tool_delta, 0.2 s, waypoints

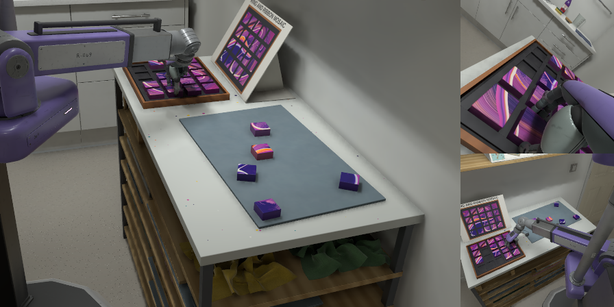R -153 784 1790, 0 100 0, -34 0 94, 45, tips 15 16 122, 24 75 123, 6 76 123, -8 28 65, -17 31 57. Base. Camera 827, 3 50 87, 100 -5 0

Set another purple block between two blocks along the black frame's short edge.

R500500504500500500498i500501500m500501500l500500501 B500499500
